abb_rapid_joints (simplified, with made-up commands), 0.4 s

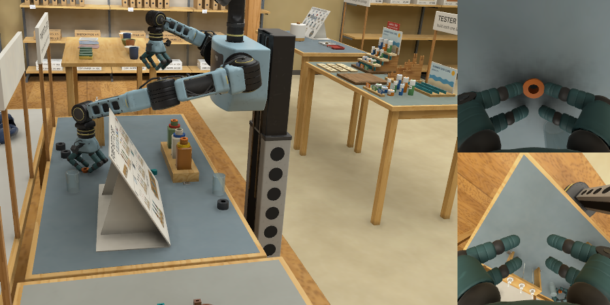R joints 116 105 -91 131 -79 112 77, 292 -403 250, 0 0 -100, -65 76 0, 33, tips 19 -25 109, 19 25 110, -19 24 109, -19 -25 109. L joints 79 6 -105 43 -85 71 8, 586 85 -6, 0 0 -100, 87 -49 0, 23, tips 19 19 109, 19 -20 109, -19 -15 107, -19 15 107. Torso joints 683. Base. Camera 549 1826 728, -24 -90 -35, -97 24 5
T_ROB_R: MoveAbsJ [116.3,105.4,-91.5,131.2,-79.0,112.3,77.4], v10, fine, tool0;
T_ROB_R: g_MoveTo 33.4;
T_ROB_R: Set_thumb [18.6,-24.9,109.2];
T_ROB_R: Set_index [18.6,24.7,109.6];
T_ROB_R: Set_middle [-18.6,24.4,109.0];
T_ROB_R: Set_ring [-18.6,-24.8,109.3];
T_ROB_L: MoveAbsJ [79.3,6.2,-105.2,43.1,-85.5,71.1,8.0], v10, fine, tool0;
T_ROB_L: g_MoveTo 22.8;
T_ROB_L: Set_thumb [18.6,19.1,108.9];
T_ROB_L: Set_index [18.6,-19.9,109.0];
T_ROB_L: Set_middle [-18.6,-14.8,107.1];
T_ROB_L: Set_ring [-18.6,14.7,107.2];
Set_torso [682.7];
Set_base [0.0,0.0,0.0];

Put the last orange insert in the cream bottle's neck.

T_ROB_R: MoveAbsJ [116.3,105.5,-91.4,131.2,-79.0,112.4,77.5], v10, fine, tool0;
T_ROB_R: g_MoveTo 33.2;
T_ROB_R: Set_thumb [18.6,-25.7,109.7];
T_ROB_R: Set_index [18.6,24.5,109.5];
T_ROB_R: Set_middle [-18.6,24.4,108.6];
T_ROB_R: Set_ring [-18.6,-24.7,109.4];
T_ROB_L: MoveAbsJ [86.3,12.7,-103.1,55.1,-83.7,76.4,11.0], v150, fine, tool0;
T_ROB_L: g_MoveTo 8.0;
T_ROB_L: Set_thumb [18.6,17.2,107.9];
T_ROB_L: Set_index [18.6,-16.8,107.6];
T_ROB_L: Set_middle [-18.6,-15.2,107.2];
T_ROB_L: Set_ring [-18.6,15.1,107.3];
